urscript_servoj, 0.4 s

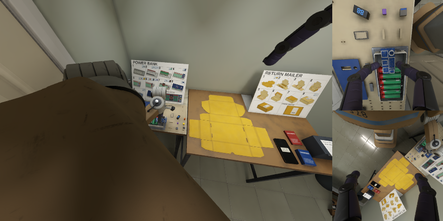R joints 161 -20 -132 58 15 95 156, 278 57 600, 0 0 -100, 0 100 0, 126, tips 0 -74 146, 0 74 147. L joints -9 6 21 110 35 -107 -3, 230 446 50, 0 0 -100, -63 -78 0, 38, tips 0 28 146, 0 -27 146. Torso joints 674. Base. Head 60 52. Camera 51 67 684, 30 53 -79, 87 -50 0
servoj([2.8177, -0.3482, -2.2988, 1.0054, 0.2532, 1.6646, 2.7179]) # right
rq_move(0) # right
set_thumb([0.000, -0.074, 0.146]) # right
set_index([0.000, 0.074, 0.147]) # right
servoj([-0.1575, 0.1134, 0.3738, 1.9199, 0.6079, -1.8626, -0.0494]) # left
rq_move(179) # left
set_thumb([0.000, 0.028, 0.146]) # left
set_index([0.000, -0.027, 0.146]) # left
set_torso([0.674])
set_base([0.000, 0.000, 0.0000])
set_head([1.0469, 0.9160])

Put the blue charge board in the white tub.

servoj([-0.1639, 0.1311, 0.3671, 1.9505, 0.6038, -1.8972, -0.0312]) # left
rq_move(214) # left
set_thumb([0.000, 0.018, 0.144]) # left
set_index([0.000, -0.013, 0.143]) # left
set_base([0.000, 0.000, 0.0002])
